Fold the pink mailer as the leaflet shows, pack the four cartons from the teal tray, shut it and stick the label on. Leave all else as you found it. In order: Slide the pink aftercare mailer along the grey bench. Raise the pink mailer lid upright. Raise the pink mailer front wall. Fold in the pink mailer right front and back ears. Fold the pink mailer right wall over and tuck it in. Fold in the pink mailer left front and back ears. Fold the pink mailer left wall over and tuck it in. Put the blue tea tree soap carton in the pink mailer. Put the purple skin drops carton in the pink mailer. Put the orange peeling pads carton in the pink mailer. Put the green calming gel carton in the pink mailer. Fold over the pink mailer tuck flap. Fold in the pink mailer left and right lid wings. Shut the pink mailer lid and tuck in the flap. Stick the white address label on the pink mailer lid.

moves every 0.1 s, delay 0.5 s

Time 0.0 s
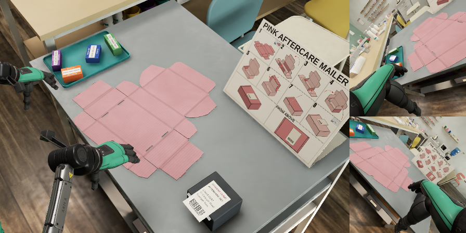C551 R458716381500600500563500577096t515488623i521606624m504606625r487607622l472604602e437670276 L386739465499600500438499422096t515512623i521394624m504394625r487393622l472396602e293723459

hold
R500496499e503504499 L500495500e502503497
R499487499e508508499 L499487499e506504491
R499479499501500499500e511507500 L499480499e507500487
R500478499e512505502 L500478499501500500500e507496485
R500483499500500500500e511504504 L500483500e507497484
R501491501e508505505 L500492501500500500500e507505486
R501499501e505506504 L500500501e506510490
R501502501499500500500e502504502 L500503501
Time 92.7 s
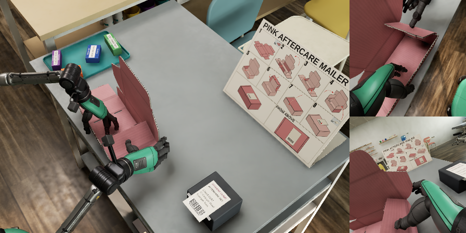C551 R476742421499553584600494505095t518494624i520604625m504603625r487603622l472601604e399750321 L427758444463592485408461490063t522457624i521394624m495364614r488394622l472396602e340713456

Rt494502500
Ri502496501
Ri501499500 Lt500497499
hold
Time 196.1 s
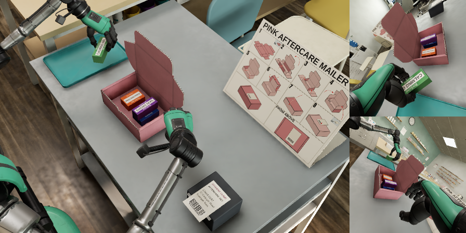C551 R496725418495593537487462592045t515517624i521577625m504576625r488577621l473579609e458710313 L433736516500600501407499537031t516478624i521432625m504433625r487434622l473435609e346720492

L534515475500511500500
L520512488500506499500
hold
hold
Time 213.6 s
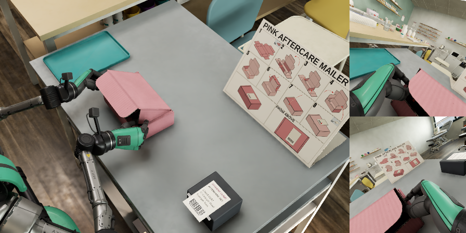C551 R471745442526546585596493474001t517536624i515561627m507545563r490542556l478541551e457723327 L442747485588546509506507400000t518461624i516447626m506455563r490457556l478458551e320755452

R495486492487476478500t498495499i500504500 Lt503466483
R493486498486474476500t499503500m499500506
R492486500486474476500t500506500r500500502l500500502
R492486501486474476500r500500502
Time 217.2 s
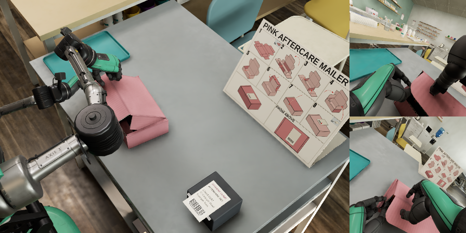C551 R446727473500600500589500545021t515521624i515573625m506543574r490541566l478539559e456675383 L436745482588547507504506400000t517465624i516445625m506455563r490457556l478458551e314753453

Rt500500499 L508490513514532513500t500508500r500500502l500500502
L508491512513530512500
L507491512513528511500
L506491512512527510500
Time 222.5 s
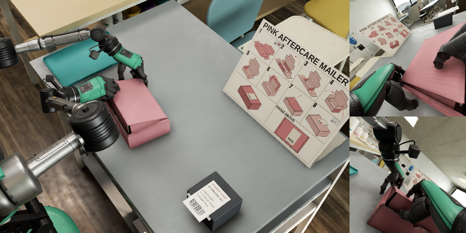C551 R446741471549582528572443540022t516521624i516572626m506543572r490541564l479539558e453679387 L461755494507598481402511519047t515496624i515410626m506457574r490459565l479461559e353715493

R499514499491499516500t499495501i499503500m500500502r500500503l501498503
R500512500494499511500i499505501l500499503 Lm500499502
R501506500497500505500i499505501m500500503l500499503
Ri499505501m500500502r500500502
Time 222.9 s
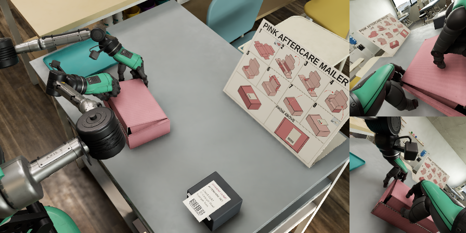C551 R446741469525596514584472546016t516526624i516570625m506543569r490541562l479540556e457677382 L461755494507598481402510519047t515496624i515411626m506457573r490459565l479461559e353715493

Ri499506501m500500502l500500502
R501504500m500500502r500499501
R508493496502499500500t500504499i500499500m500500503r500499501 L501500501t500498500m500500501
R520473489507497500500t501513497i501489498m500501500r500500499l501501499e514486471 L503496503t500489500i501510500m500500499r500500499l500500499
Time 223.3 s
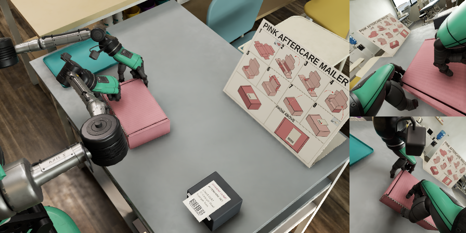C551 R444746468501600501587499548018t515523624i515569625m506543570r490541564l479539558e458681380 L461755494507598481402510519047t515496624i515411625m506457574r490459565l479461559e353715492

R534462479514494500500t502524493i503476493m500500497r500500497l501501497 L505491504t501477499i502522499m500500497r500500497l500500498
R547469467521491499500t503528490i505472489 L505487503t502468495i503531495l501500497
R554478460526489499500t499490503i499510503m500500502r500500502l500500501e518510403 L503485502t499508500i499493500m500500501r500500502l501500501
R555482459527489499500t498483505i496517505m500500504r500500502e505515401 L503484501t500519501i498481501r500500502l500500502
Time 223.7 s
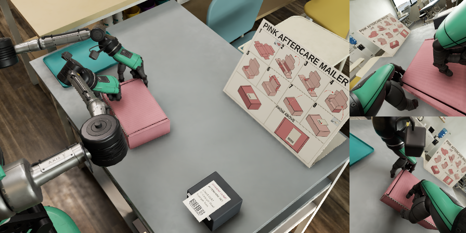C551 R445745467500600501587499549020t515523624i515572626m506543573r490540566l478539560e459681378 L461755494507598481402510519047t515495624i515411625m506456574r490459565l479461559e353715492

R554483459527489499500r500500502e491517409 L502484502t499522501r500500502l500500502
R555484460527489499500r500500501l500500501 L501483503t500507500i500495500
R553486456526489499500i499501500 L501484503
R550490451525490499500 L501486502t500499500
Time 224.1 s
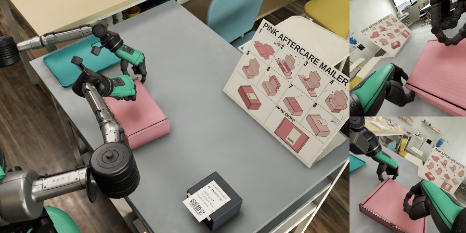C551 R461733458500597524582486556000t517542619i522552621m506543570r490540563l479539557e467678357 L462752496506598481402510519011t516471623i517435624m506456572r490459563l479461557e355714493

R543494445523491499500 L502484500i500501500
R534501438519492499500 L501484497501500500500
R524506434515493499500 L499485494503501501500
R515510433512495499500 L497487491504501501500
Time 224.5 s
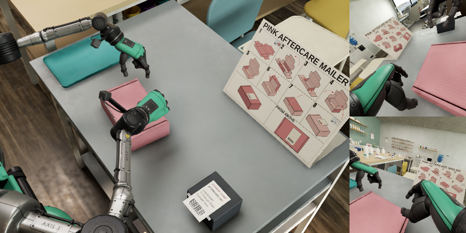C551 R484725442494580559572462559015t515525624i516569625m506543574r490540566l479539559e465684319 L463745497507598481402510519044t515493624i515413626m506456574r490459565l479461559e357710493

R508513433510496500500 L496489488504501501500
R505515433508496500500 L495492487504502502500
R505516433507496500500 L495494486504502502500
R506518434508496501500 L495495485505502502500
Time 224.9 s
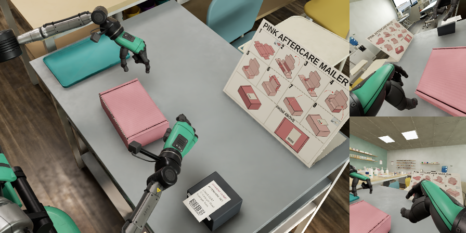C551 R501723415486558580563442553016t515525624i515569625m506543574r490540566l479539560e451689295 L464737496506598483402509520042t515492624i515414626m506456574r490459565l479461559e358707494

R509520438508497501500 L495495485505502501500
R514525444506497500500 L495495485505502501500
R518530452505497500500 L495496485505502502500
R522533457505497501500 L495496485505502502500
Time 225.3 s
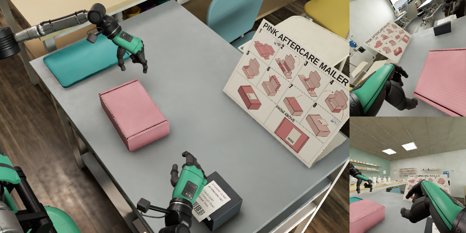C551 R503728386482547586559435548016t515525624i515569625m506543574r490540566l479539560e442687286 L462734491504599489403506523042t515492624i515414626m506456574r490459565l479461559e356706495

R517527470504498500500 L496497488503502502500
R508514487502499500500
L499499499500500500500
hold
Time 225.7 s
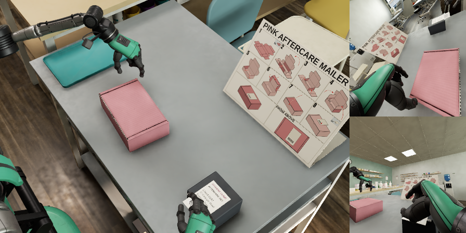C551 R509737361478539590557431544016t515525624i515569625m506543574r490540566l479539560e444690288 L460732485501600497403502526042t515492624i515414626m506456574r490459565l479461559e355705495

hold
hold
hold
hold
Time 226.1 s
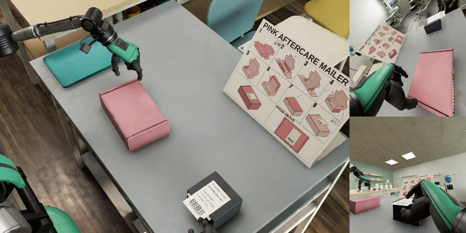C551 R513744353476535591556429542016t515525624i515569625m506543574r490540566l479539560e449696293 L459731482500600500404500527042t515492624i515414626m506456574r490459565l479461559e355704495

R500500500
hold
hold
R503505515
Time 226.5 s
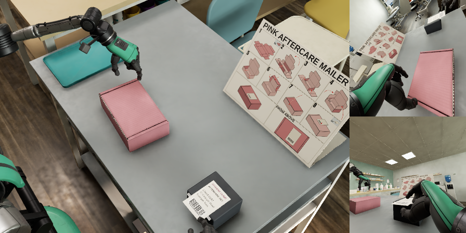C551 R513744353476535591557429542016t515525624i515569625m506543574r490540566l479539560e449696293 L459731482500600500404500527042t515492624i515414626m506456574r490459565l479461559e355704495

R505509530
R505507533e511505513
R505502527 Le499498502
R503499516
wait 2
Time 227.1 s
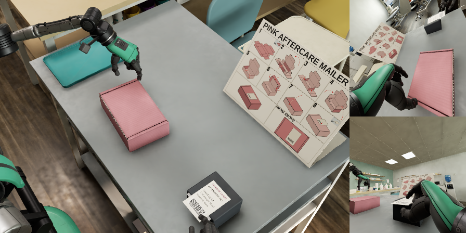C551 R514746357476535591557429542016t515525624i515569625m506543574r490540566l479539560e450697295 L459731482500600500404500527042t515492624i515414626m506456574r490459565l479461559e355704495

Rr500500502
Rt500503500i499498500
Rt500505500i500495500r500500501
R499500502
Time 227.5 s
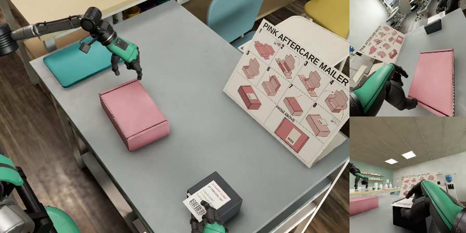C551 R516747366477535591557429542016t515525624i515569625m506543574r490540565l479539560e453698299 L459731482500600500404500527042t515492624i515414626m506456574r490459565l479461559e355704496

R498499503t500504500i500495500
R498498503t500504500i500495500
R497497503i500495500
R497497503t500504500i501495500
R498497503t500504500i501495500
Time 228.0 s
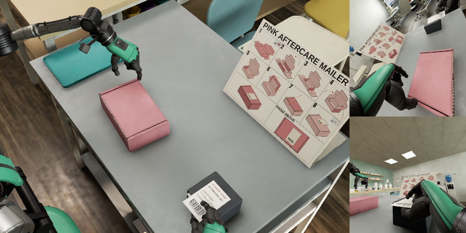C551 R516747366477536591557429542011t515528624i515566625m506543574r490540565l479539560e453698298 L459731482500600500404500527042t515492624i515414626m506456574r490459565l479461559e355704496

R499497501t500504500i501495500
R499496501t500504500i500494500
R499496500t500504500i500495500
R499496500t500504500
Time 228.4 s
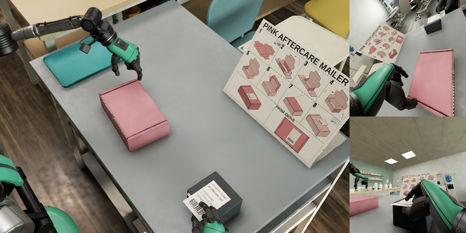C551 R515746367477535591557429542004t515532624i515560626m506543574r490540565l479539560e453697298 L459731482500600500404500527042t515492624i515414626m506456574r490459565l479461559e355704496

R499496500t500505500
Rt501502499i501497499
R500498500t502507498i502491497m500500498r500500499l500500499
R500491500t502512495i503485494m500500497r500500497l501500497
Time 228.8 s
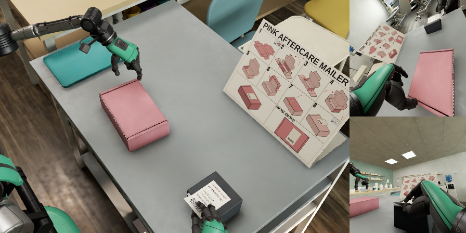C551 R515745367477535591557429542000t515537624i516554626m506543574r490540566l479539560e452697297 L459731482500600500404500527042t515492624i515414626m506456574r490459565l479461559e355704496

R500483500t501514495i502484494m500500497
R499477499t502514495m500500497r500500497l501501497
R499473498m500500497r500500497
R499469496m500500497l500500498
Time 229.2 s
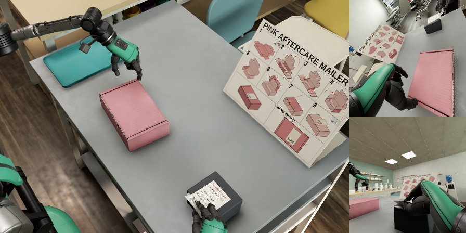C551 R515744367476535591557429542000t515539625i517552626m506543574r490540566l479539560e452696297 L459731482500600500404500527042t515492624i515414626m506456574r490459565l479461559e355704496

R499467495500499500500t503514495m500500497r500500497l500500498
R499478497i502487495m500500497l500500498
Rm500500497r500501497l500501498
hold
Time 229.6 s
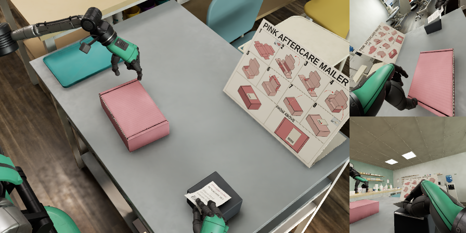C551 R515736367477535591557429542000t514540624i517550625m506543570r490540562l479540556e449692292 L459731482500600500404500527042t515492624i515414626m506456574r490459565l479461559e355704496

Rm500501497r499501498l500501498
R498500503
R486499522500501500500 L500499498
R472498544t504514495m500501499r500502499 L500499497
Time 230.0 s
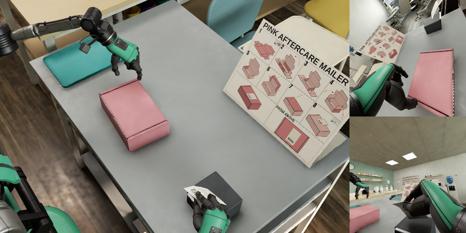C551 R514726366476535590556429543000t514540624i517549625m506544566r491540559l479540554e446689289 L459731482500600500404500527042t515492624i515414626m506456574r490459565l479461559e355704496

R465497554500501500500 L500500496
R465497555500502500500 L500500496
R465498554 L500500496500499500500
R465498554500501500500 L500500496
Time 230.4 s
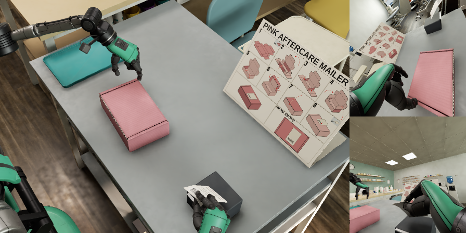C551 R514726366476535590556429543000t514540624i517549625m506544563r490541557l478541552e446690289 L459731482500600500404500527042t515492624i515414626m506456574r490459565l479461559e355704496

R465498554500501500500 L500500496
R466498554500502500500 L500500496
R466498554 L501499496
R466498554499502500500e520509525 L501499496500499500500
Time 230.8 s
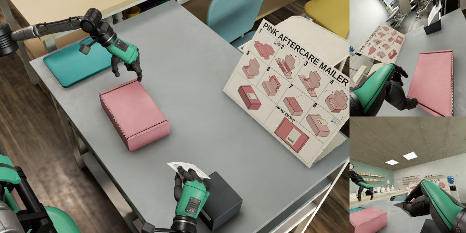C551 R499725390478535591558429541000t513540624i517549625m506545562r490543556l478541551e445689288 L459731480500600500404500527042t515492624i515414626m506456574r490459565l479461559e356704496

R466499554t506514495i502488495 L500500496
R467500553 L500500496
R472505546500501500500 L500500496
R478509538 L500499496
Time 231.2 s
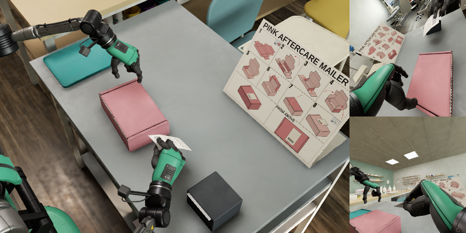C551 R485724414480535592558429540000t513540624i517549625m506545562r490543556l478541551e450693294 L459731478500600500404500526042t515492624i515414626m506456574r490459565l479461559e356704496

R482512534 L500500496500499500500
R484513531 L501500496
R490509519t507514495i502489496 L500500497
R497503506
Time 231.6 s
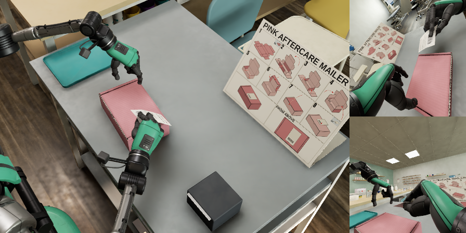C551 R470724437480535591559430540000t513540624i517549625m506545562r490543556l478541551e459699308 L459731477500600500403500526042t515492624i515414626m506456574r490459565l479461559e356704495

hold
R500499499 L500499500
R500500500501501501500 L500500500
R501503502506500505500e501504507 L502503497
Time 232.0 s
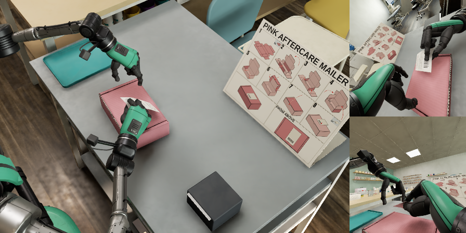C551 R462730452481535592559430540000t513540624i517549625m506545562r490543556l478541551e462706320 L460731475500600500403500525042t515492624i515414626m506456574r490459565l479461559e357705495

R501505503512498509500 L504505495
R500507504515498510500t508515495 L505506494
R500507504515498510500 L505506493
R499504502510498507500 L503504495
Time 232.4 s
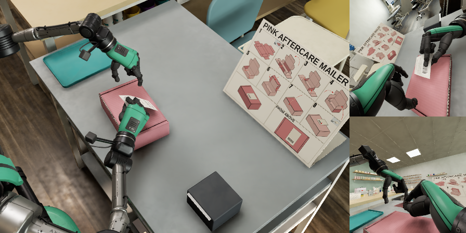C551 R462730452481535592559429539000t513540624i517549625m506545562r490543556l478541551e462706320 L459731475500600500403500525042t515492624i515414626m506456574r490459565l479461559e357704495

hold
hold
hold
hold
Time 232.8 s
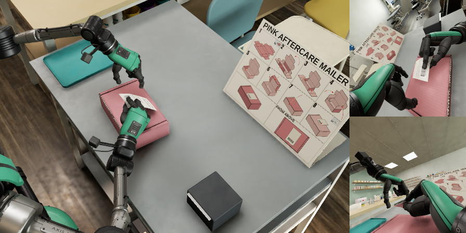C551 R462732454476516596567431528000t514540624i517549625m506545562r490543556l478541551e462712326 L461733473500600500403500525042t515492624i515414626m506456574r490459565l479461559e358706494

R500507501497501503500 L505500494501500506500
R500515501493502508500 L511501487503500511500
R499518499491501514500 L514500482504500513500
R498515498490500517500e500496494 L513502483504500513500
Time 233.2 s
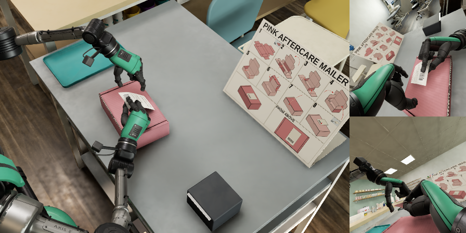C551 R462732454474510596570433525000t514540624i517549625m506545562r490543556l478541551e462713327 L462734472500600500403500525042t515492624i515414626m506456574r490459565l479461559e359706494

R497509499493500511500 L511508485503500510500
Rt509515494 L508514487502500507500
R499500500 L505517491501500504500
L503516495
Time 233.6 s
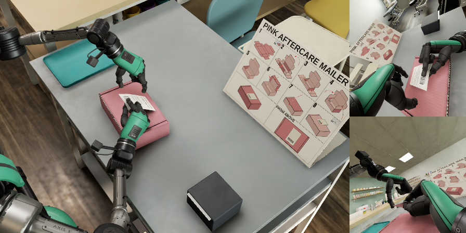C551 R462736454475514596575441528000t514540624i517549625m506545562r490543556l478541551e461714326 L464734469489599503404489525042t515492624i515414626m506456574r490459565l479461559e368702490

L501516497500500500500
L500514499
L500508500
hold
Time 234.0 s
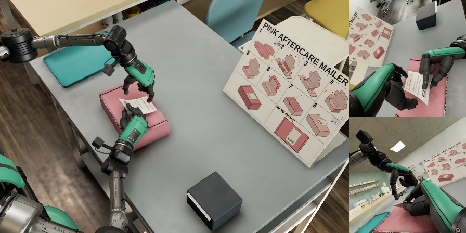C551 R461740454473518595582453532000t514540624i517549625m506545562r490543556l478541551e461713325 L468738463475597506406475524042t515492624i515414626m506456574r490459565l479461559e377701483

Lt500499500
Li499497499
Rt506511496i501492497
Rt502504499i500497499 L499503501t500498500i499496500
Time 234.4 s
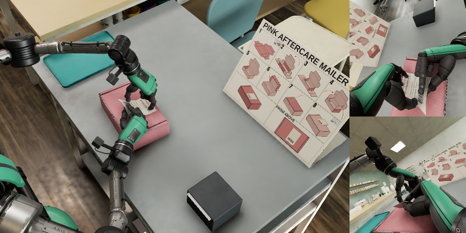C551 R461740454473518595582453532000t514540624i517549625m506545562r490543556l478541551e461713325 L469744462475597506406474524041t515492624i515416626m506456574r490459565l479461559e377703482

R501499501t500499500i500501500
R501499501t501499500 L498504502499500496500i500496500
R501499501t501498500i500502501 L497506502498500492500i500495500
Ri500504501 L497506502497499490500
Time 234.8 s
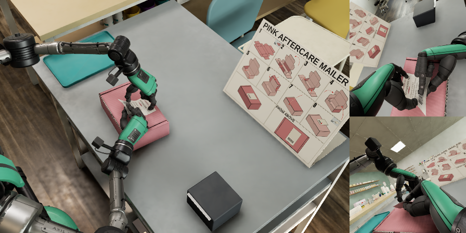C551 R461740454473518595582453532000t514540624i517549625m506545562r490543556l478541551e461713325 L469744462476597506406475524042t515493624i515417625m506456574r490459565l479461559e377703482

R501498501t503496500i499510501m500499502r500499501l500499501 L497506502497499489500
Rt505489500i498516501m500499505r500499502l500499504 L497507502497500489500i500495500e479510511
Rt506484500i498516500m500499506r500498506l500499503 L497508502498500490500i499496500
R500499500t507486499i499510499r500499504l501499506 L498507502499500494500
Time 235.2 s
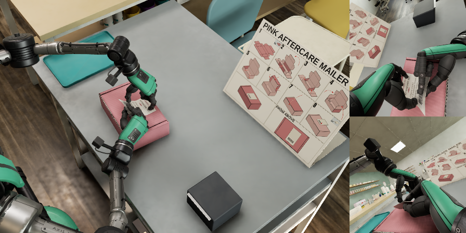C551 R461740454473518595582453532000t512537624i517549625m506545562r490543556l478541551e461713325 L469745462480598505405480525041t515492624i515417625m506456574r490459565l479461559e374705485

R500499500t507490499m500500502r500497504 Lt499497500i500501500
Rt506494499m500500502r500498503l501499504 Lt501490500i501511500m500500499r500500499l500500499
Ri499500500m500500502r500500502 L499504500t501492500m500500498r500500498l500499498
Rt503498501m500500502r500500502l500500501 Lt501494500i501510500m500500497
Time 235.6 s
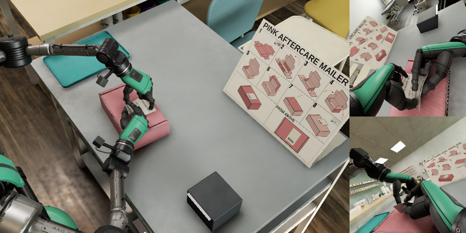C551 R462740454473518595582453532004t511531624i517557626m506544565r490542557l478540553e461713325 L468746462495600501403495525043t516493624i515413625m506456574r490459565l479461559e367709488

Rt498505501m500500502r500501502 Lt501494500i501511500m500500497r500500497l500499498
Rt497508501m500500502 Lt500496500m500500497r500500497l500500498
Rt497509501m500500502 Lm500500497r500500497l501499498
Rm500500502 Lt500501500i500501500m500500497r500500497l501499498
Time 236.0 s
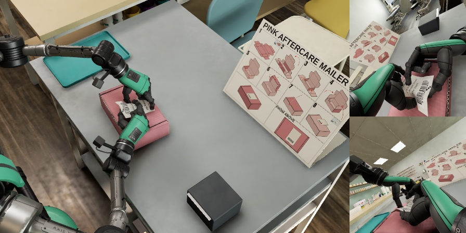C551 R462739454473518595582453532022t517518623i516567625m506544570r490539563l479539559e461712325 L468747462501600500403501525038t515487624i515413625m506456573r490459565l479461559e364710489

Lt500503500i500498500m500500497l500499498
L500502500500500503500t500505500i500496500r500499499
Rm500500501 L502500500502500510500m500500501r500499501l500501500
L504498499504500517500t500504500i500496500m500500502l501501501
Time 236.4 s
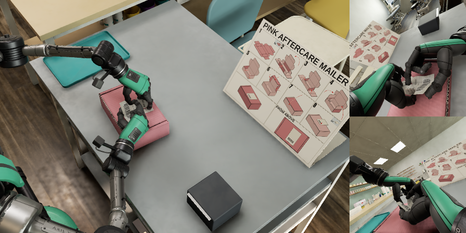C551 R462739454473518595582453532018t516523624i515567625m507544572r490540565l479539560e461712325 L468747462501600500403500525029t515483624i516422625m506456569r490459561l478460556e364710489

L505497498505500519500i499496501m500500503r500500502l501501502
L505497498505500519500t500502500m500500503r500501502l500501502
L504497498505500519500r500501502l500501502
L503498498504500517500i500495500m500500502r500501502l500500502
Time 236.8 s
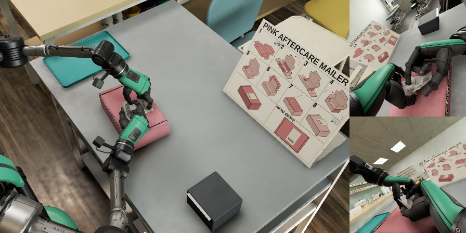C551 R462739454473518595582453532014t516527625i515567625m507544573r490540566l479539560e461712325 L468747462499600500403499525032t515486624i515421625m506456566r490459559l478459554e365710489

Lt500501500
L500501500501501503500m500500501r500500501
L499502500501501501500m500500501
L499502500r500500501
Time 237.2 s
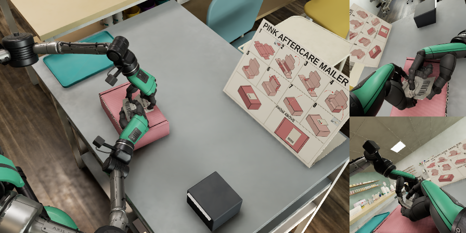C551 R462739454473518595582453532013t515527625i515567625m507543574r490540566l479539560e461712325 L469744462471596507407471523036t515490624i515421625m506456570r490459562l479461556e381700479

Lt498512500
Lt497513500
Lt497514499
Lt498514497
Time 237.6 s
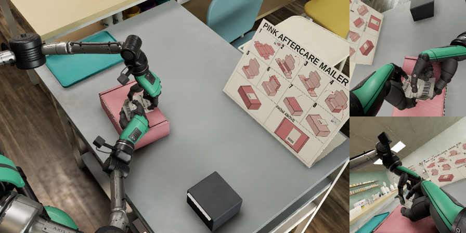C551 R462739454473518595582453532013t515527625i515567625m507543574r490540566l479539560e461712325 L470743462461592510411460523038t515490624i515419625m506456572r491460564l479460558e385697475

Lt498513497
Lt499510497
hold
hold
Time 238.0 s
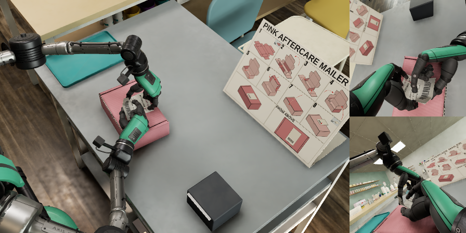C551 R462739454473518595582453532013t515527625i515567625m507543574r490540566l479539560e461712325 L470743462461591510411460523049t513502624i515419625m506456572r491460564l479460558e385697475

hold
Lt500501500
hold
hold
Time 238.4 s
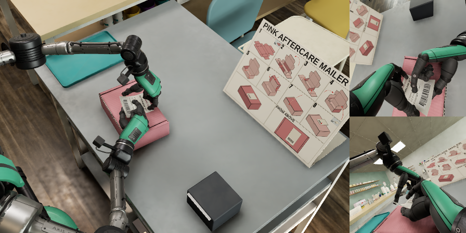C551 R462739454473518595582453532013t515527625i515567625m507543574r490540566l479539560e461712325 L470743462461591510411460523063t511516621i515419625m506456572r491460564l479460558e385697475

hold
Rt499505500i500497501
Rt499506500i500496501
Rt500506500i501494500
R500500500t500505500i501492500
